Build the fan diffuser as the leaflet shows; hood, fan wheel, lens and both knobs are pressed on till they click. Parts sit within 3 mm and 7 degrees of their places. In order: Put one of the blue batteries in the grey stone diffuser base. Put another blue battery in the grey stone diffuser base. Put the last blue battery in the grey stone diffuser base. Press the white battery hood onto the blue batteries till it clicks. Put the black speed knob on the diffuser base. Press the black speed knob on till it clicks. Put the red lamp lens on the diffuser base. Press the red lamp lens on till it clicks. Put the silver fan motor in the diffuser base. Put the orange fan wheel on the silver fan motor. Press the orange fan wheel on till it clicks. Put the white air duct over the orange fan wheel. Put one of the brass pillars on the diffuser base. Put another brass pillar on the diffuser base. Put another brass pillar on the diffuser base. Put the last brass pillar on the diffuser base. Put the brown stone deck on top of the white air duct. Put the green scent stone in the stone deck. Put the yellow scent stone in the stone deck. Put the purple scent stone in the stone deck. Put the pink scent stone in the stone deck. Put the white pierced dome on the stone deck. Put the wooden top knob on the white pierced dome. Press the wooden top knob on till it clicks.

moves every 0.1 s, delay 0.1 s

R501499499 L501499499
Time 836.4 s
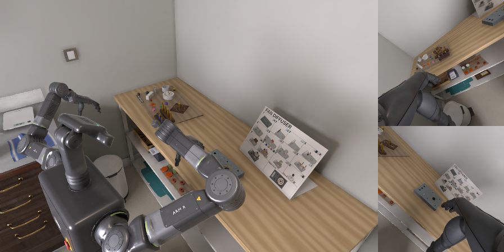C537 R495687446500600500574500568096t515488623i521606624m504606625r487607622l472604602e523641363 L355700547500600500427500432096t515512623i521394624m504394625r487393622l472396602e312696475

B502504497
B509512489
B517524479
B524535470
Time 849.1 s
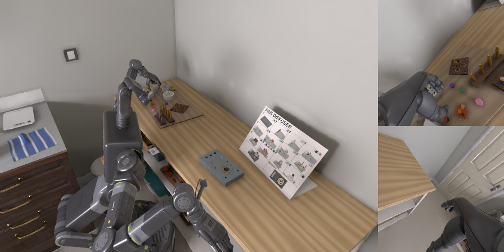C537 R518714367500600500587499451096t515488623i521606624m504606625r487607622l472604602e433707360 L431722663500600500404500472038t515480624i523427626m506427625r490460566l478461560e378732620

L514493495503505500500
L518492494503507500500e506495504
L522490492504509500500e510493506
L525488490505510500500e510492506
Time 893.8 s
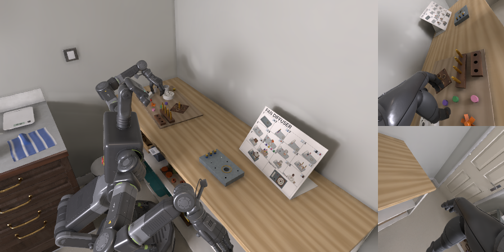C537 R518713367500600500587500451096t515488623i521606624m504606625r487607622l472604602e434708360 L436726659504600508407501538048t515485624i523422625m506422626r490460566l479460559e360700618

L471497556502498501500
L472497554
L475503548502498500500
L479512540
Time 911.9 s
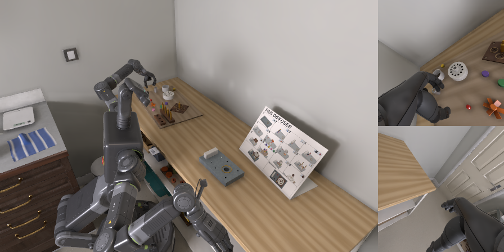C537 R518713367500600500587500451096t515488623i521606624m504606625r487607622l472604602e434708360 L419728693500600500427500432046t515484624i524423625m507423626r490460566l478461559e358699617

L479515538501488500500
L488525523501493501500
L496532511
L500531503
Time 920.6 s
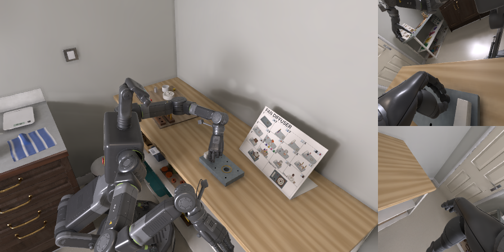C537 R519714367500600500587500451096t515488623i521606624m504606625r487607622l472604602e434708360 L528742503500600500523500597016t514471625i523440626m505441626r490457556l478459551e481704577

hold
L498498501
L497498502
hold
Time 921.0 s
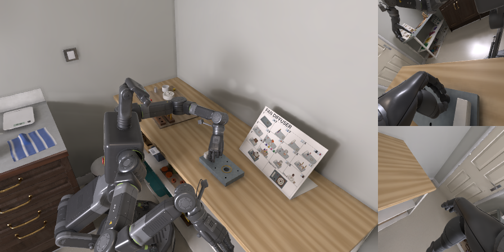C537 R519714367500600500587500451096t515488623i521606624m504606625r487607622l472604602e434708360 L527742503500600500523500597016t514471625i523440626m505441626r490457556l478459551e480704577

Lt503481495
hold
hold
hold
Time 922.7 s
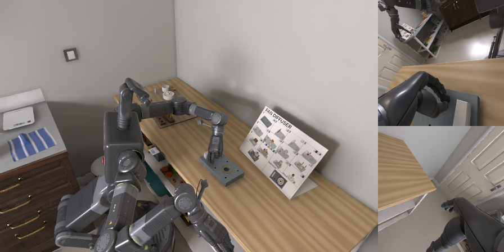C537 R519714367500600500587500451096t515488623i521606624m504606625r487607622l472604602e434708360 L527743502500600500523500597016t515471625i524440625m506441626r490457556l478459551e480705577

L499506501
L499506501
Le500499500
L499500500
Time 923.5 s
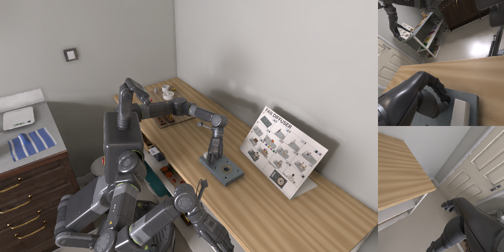C537 R519714367500600500587500451096t515488623i521606624m504606625r487607622l472604602e434708360 L527746502500600500523500597016t514472625i524441625m507441626r490457556l478459551e480706577

L499504500m498516492
L500506500i497517493
L500508500
L500511500
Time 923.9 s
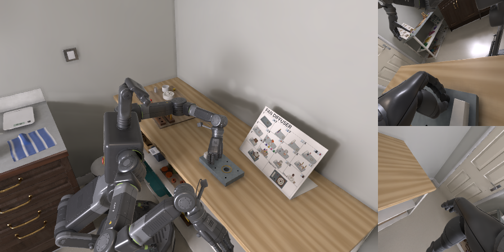C537 R518714367500600500587500451096t515488623i521606624m504606625r487607622l472604602e434708360 L527746502500600500523500597014t515471624i522440625m505443625r490457556l478459551e480706577

L500513500
L500514500500500501500i498515494m500516492
L500514501
L499511501
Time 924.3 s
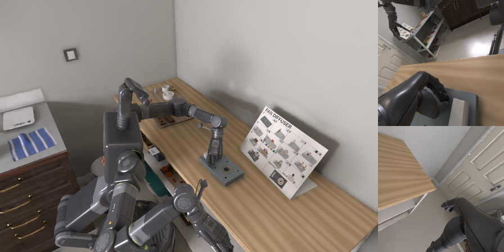C537 R518714367500600500587500451096t515488623i521606624m504606625r487607622l472604602e434708360 L527748502500600500523500597012t515470624i523441625m503447624r490457556l478459551e480707577

L498511500
Lm503509495
hold
hold
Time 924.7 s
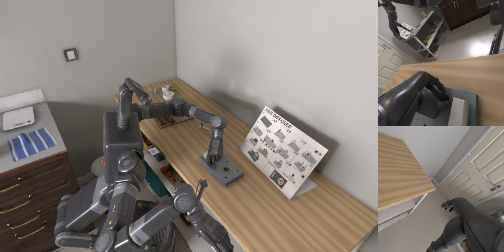C537 R518714367500600500587500451096t515488623i521606624m504606625r487607622l472604602e434708360 L527748502500600500523500597010t516470624i524440625m504449623r490457556l478459551e480707577

L497514500
L496516500
hold
hold
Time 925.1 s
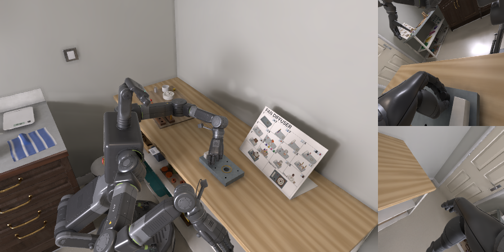C537 R518714367500600500587500451096t515488623i521606624m504606625r487607622l472604602e434708360 L528748502501600499523500597011t518470624i524440625m506449623r490457556l478459551e480707577

hold
L496510500
L495505500
L495499500
L495495500
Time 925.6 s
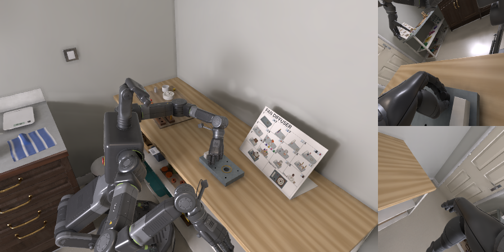C537 R519714367500600500587500451096t515488623i521606624m504606625r487607622l472604602e434708360 L528748502500600500523500597011t518470624i524440625m506449623r490457556l478459551e481707577

L495494500
hold
hold
hold
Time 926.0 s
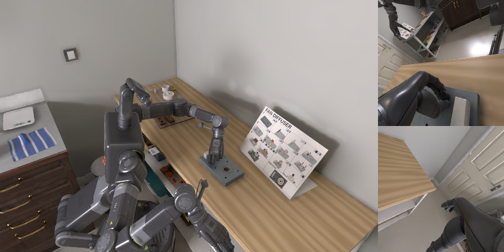C537 R519714367500600500587500451096t515488623i521606624m504606625r487607622l472604602e434708360 L528747502500600500523500597011t518469624i524439625m507448624r490457556l478459551e480707577

L495498500
L495497500
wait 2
L495494500
L495490500i497518493m499511493
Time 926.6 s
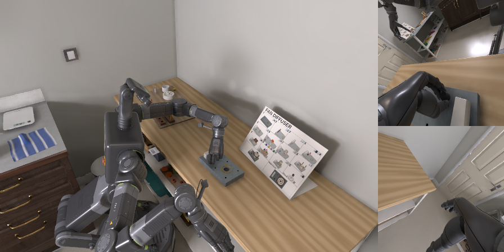C537 R519714367500600500587500451096t515488623i521606624m504606625r487607622l472604602e434708360 L528747502500600500523500597011t518469624i524439625m507448624r490457556l478459551e480707577

L495488500e501491498
L498490500t501473489m498506496
Lt502486495i495520493m500496503r500500499
L500498500t503486495
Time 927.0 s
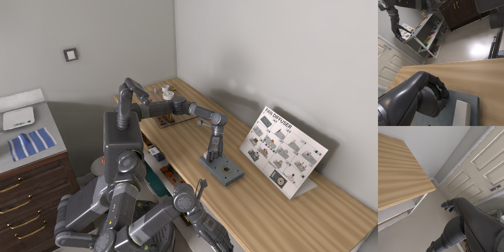C537 R518714367500600500587500451096t515488623i521606624m504606625r487607622l472604602e434708360 L527743502500600500523500597003t516464623i527435626m506457618r490457556l478459551e480704577

Lt503489497i495518494m500496503
Lt504492498i496516495m500495503
Lt505485495i496519493m500499500
Lt505482493m500501499
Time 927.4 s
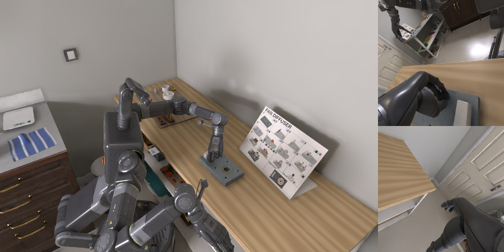C537 R519714367500600500587500451096t515488623i521606624m504606625r487607622l472604602e434708360 L527743502500600500523500597007t516467624i525437626m506453621r490457556l478459551e480704577

L499499501t505478492i496520493m500506497
Lt504486496i496516495m500501501
Lt505487497i496517495m500497503
Li496518494
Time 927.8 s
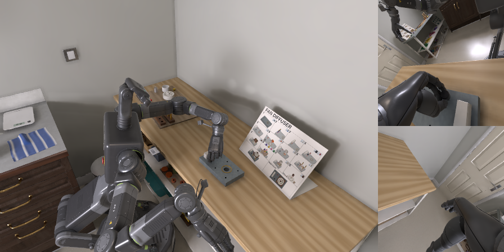C537 R519714367500600500587500451096t515488623i521606624m504606625r487607622l472604602e434708360 L527743502500600500523500597005t516466624i524437627m506456620r490457556l478459551e480704577

Lt505486496i497517494
Lt504485495i498515495m500499500
L499499501500500501500
L500500501500500502500
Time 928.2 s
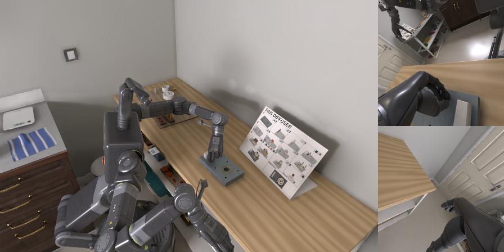C537 R519714367500600500587500451096t515488623i521606624m504606625r487607622l472604602e434708360 L527743502500600500523500597008t518468625i524438626m506452622r490457556l478459551e481704577

L500500500500500503500
L500500500501500503500
L500500501501500502500
L500499501500500502500
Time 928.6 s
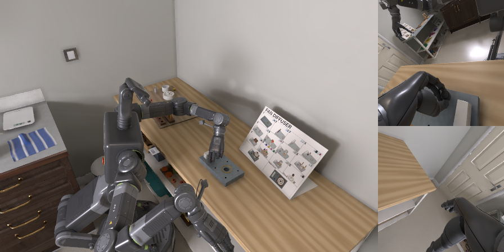C537 R519714367500600500587500451096t515488623i521606624m504606625r487607622l472604602e434708360 L527743502495600501523500597007t518468624i525438627m506452622r490457556l478459551e481704575

L500499500500500503500
L500500500500500503500
L500500501500500503500
L500500501500500503500
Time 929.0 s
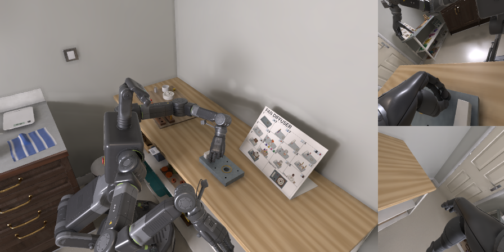C537 R519714367500600500587500451096t515488623i521606624m504606625r487607622l472604602e434708360 L528744502491600501523501597008t518468624i525438627m506452622r490457556l478459551e482704573

L500500500501500502500
L500500500501500502500
L500499501500500503500t504486496i496516494
L500499501500500503500
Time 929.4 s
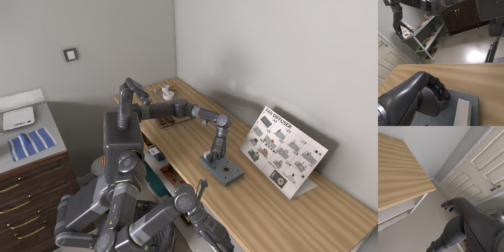C537 R519714367500600500587500451096t515488623i521606624m504606625r487607622l472604602e434708360 L528744502487599502523501597008t518468624i525438627m506452622r490457556l478459551e482705571

L500500501500500502500
L500500500500500502500
L500500501501500503500
L500500501501500503500
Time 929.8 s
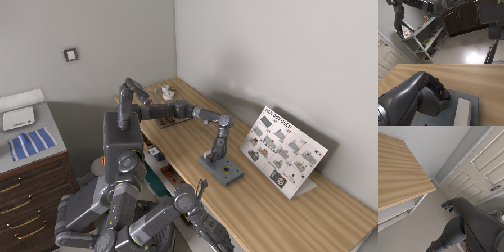C537 R519714367500600500587500451096t515488623i521606624m504606625r487607622l472604602e434708360 L528744502483599502523502597008t518469625i524438626m506452622r490457556l478459551e483705569

L500500501500500503500
L500500500500500503500
hold
L500499501500500502500e501494494
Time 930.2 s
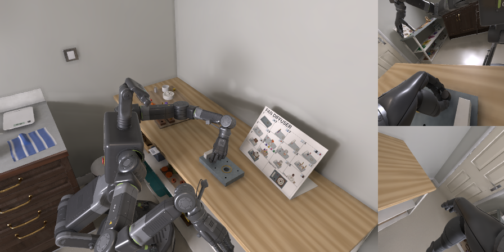C537 R519714367500600500587500451096t515488623i521606624m504606625r487607622l472604602e434708360 L529745502479598502523503597008t519469625i524439626m506452622r490457556l478459551e484705566

L500500501500500503500e502493492
Le502494493
L500499500501500501500
L500498501
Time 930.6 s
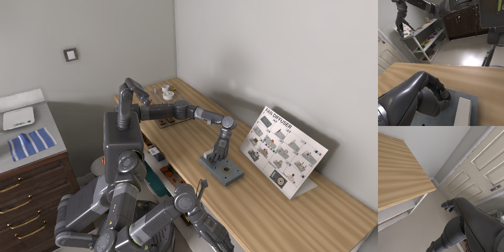C537 R519714367500600500587500451096t515488623i521606624m504606625r487607622l472604602e434708360 L529745502476597503523503597008t519469625i524439626m506452622r490457556l478459551e484703564

hold
hold
hold
hold
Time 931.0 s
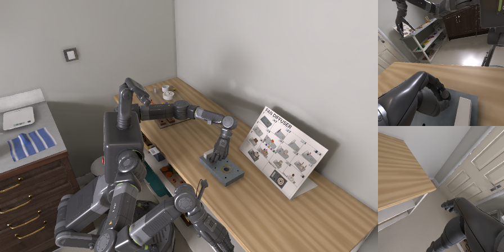C537 R519714367500600500587500451096t515488623i521606624m504606625r487607622l472604602e434708360 L529745502476597503523502597008t519469625i524439626m506452622r490457556l478459551e484703563

hold
L499500500500500501500
L500502499500500502500
L500503499500500502500
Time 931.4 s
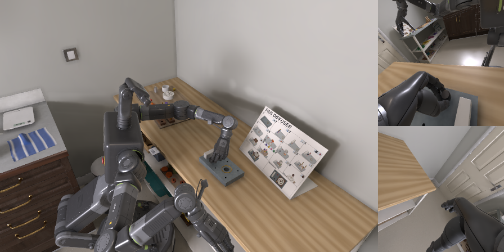C537 R519714367500600500587500451096t515488623i521606624m504606625r487607622l472604602e434708360 L529745502475597503523503597008t519469625i524439626m506452622r490457556l478459551e484703563

L499502500
L499501501
L499501501
L499502501
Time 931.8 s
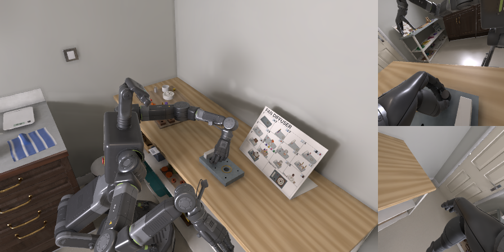C537 R519714367500600500587500451096t515488623i521606624m504606625r487607622l472604602e434708360 L529746502473596503523503597008t519469625i524439626m506452622r490457556l478459551e485704561

L499502501t502484495i498515495
L499502501
L499502501
hold
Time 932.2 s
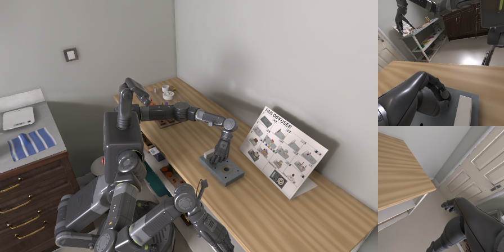C537 R519714367500600500587500451096t515488623i521606624m504606625r487607622l472604602e434708360 L530748502473596503523503597009t518469625i525438626m506452622r490457556l478459551e485704561

Lt503481494i496517493m500502499
Lt503478492i496519492m500503498
Lt504475491i496521492m500505498
Lt503480493i497516494m500503498
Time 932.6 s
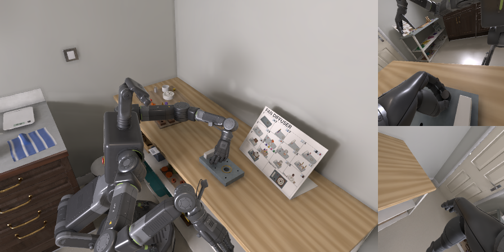C537 R519714367500600500587500451096t515488623i521606624m504606625r487607622l472604602e434708360 L530748502473596503523503597007t518468625i525438626m506455621r490457556l478459551e485704561

L498499500t501493499i498506499m500499501
Lt500501500i498500500m500496502
Lt500502500i499499500m500495502
Lt501503500i499499500m500496501
